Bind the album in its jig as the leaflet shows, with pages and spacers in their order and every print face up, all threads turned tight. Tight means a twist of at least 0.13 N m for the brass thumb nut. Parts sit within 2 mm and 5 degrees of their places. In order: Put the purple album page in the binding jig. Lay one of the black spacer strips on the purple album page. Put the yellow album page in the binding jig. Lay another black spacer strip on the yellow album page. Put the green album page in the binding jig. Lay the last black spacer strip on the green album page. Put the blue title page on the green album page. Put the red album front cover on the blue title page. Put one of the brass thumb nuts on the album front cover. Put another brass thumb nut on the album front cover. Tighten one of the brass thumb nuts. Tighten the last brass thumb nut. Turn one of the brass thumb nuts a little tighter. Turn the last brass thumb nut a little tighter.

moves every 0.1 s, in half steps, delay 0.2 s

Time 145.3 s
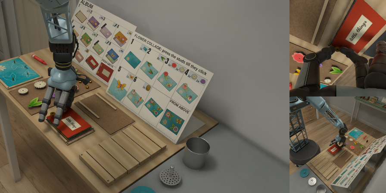C536 R439697498500600499465499406012t500480675i530616664m500516677r470616664e442543419

R500500500500594500500i500492505r500492505
R500500500500600500500i500492505r500492505
R499502502500600500500i500492505r500492505
R499502502500600500500i500492504r500492504
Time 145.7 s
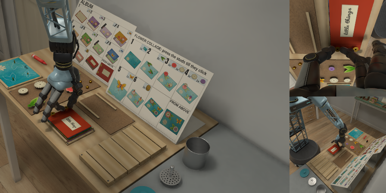C536 R439697498499600499416499446012t500481675i530606671m500516677r470606671e437539424

R497500501500602500500
R498500499500604500500
R499502502498606499500i500496502r500496502
R499502502498608499500
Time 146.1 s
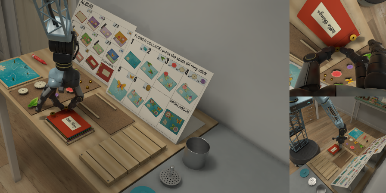C536 R439697498498600501401498516012t500481675i530598675m500515677r470598675e429534431

R499502502500612500500
R498500499500614500500
R498502499500616500500
R497502501498618499500
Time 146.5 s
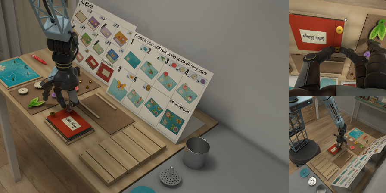C536 R439697499499600501441498581012t500480675i530595677m500515677r470595677e420530438

R497502501498618499500
R497502501500618500500
R498502499500620500500
R498502499500620500500
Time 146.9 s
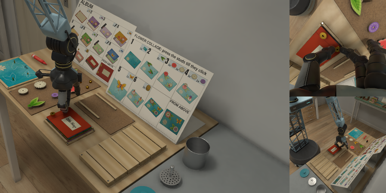C536 R439697499500600501521499598012t500480676i530594677m500515677r470594677e410528446

R498502499498620499500
R497502501498618499500
R496502501500618500500
R496502501500618500500
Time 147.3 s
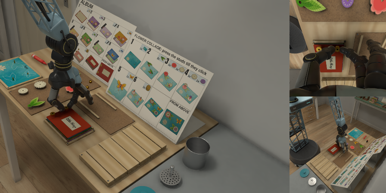C536 R439697498501600501582499558012t500481675i530594677m500515677r470594677e402528451

R496502499500620500500
R496502501497620501500
R496502501497618501500
R496504501498614499500
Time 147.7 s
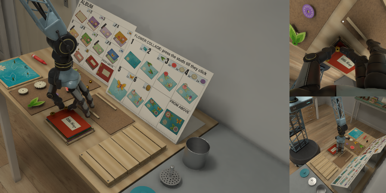C536 R439697498501600500594499467012t500481675i530594677m500516677r470594677e389530460

R496502501500610500500
R496502501500608500500
R496504501498608499500
R496504501497606501500
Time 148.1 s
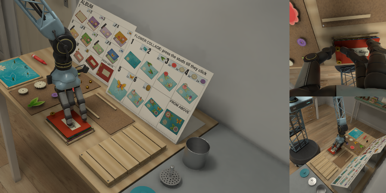C536 R439697498500600500543499410011t500482675i530594677m500517677r470594677e379534465

R496502501499602502500
R496504501500600500500
R496504501498600499500
R494504500497598501500
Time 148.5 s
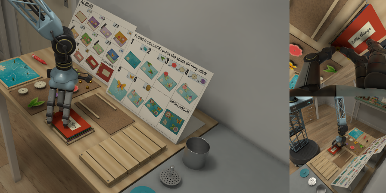C536 R439697498500600499480499402011t500482675i530594677m500516677r470594677e372538469

R494504500499596502500e453538522
R496504501499572502500e448544523
hold
R496504501500508500500m500488496
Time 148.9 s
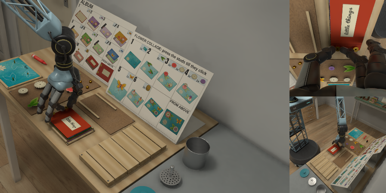C536 R439697498499600500420499441011t500482675i530594677m500516677r470594677e361546474

hold
hold
R496504501497494501500t500505498m500492497
R496504501499486502500t500502499m500498499
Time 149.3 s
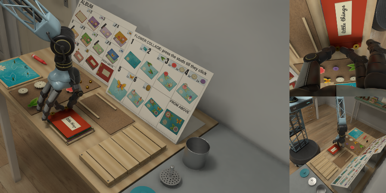C536 R439697498500600500417500444011t500481675i530594677m500516677r470594677e360547475

R496504501499472502500t500499500m500501500
R496504499500456500500
R496502499500432500500t500499500m500501500
R499502497500414500500t500499500
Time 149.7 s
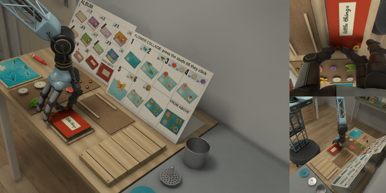C536 R439697499500600499427499431014t500480675i530594677m500517678r470594677e361546474

R501500498499404502500t500497500m500503500
R501500498499400502500t500496500m500504500e532478485
R501498498502400501500m500504500
R500498500502402501500t500498500i500506497r500506497
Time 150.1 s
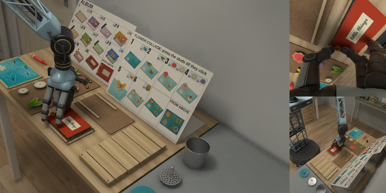C536 R439697498500600499483499401019t500478676i530594677m500520678r470594677e367541471

R503498499502402501500i500517491r500517491
R502500501500400500500i500517491r500517491
R500500500500398500500t500499500i500516490r500516490
R498500499500396500500i500512491r500512491
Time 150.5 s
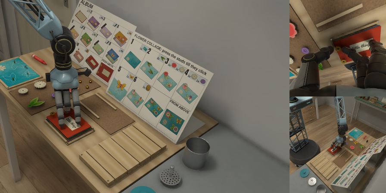C536 R439697498501600499551499414023t500476676i530608670m500522678r470608670e375536467

R501498498502394501500i500510492r500510492
R500500500502392501500i500509492r500509492
R502498501502390501500i500506495r500506495
R500498500500388500500e547486473
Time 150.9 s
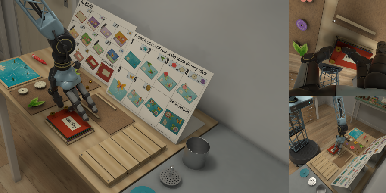C536 R439697498501600500593499463024t500475676i530619661m500522678r470619661e382532463

R501500498499386502500i500502498r500502498
R498500499499384502500
R502500501502382501500
R500498500502382501500
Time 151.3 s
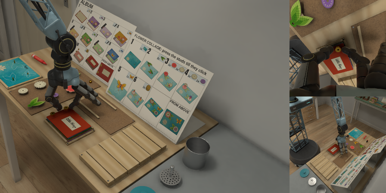C536 R439697499501600500591499541024t500475676i530624657m500522678r470624657e392529458

R500498500502382501500
R500500500500382500500
R501500498500382500500
R501500498499382502500
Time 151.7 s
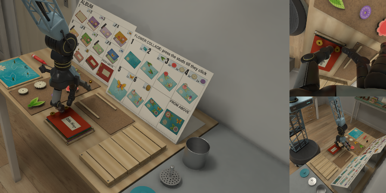C536 R439697499501600501520498598024t500475676i530624657m500522678r470624657e406528449

R500500500499382502500
R501500498500382500500
R500500500502382501500
R501500498501382503500
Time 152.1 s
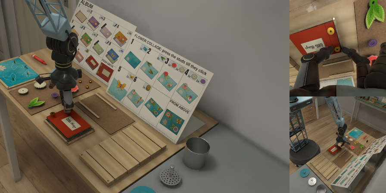C536 R439697499500600501440499580024t500475676i530624657m500522678r470624657e416529441

R501500498499384502500
R501500498500388500500
R499498502502390501500
R500500500502392501500
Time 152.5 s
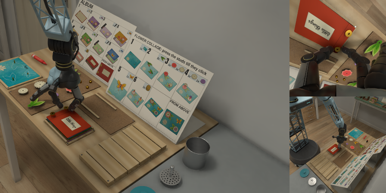C536 R439697498499600500400499510024t500475676i530624657m500522678r470624657e426532433

R503502499500394500500
R500504500500396500500
R500502500500398500500
R501502498500400500500
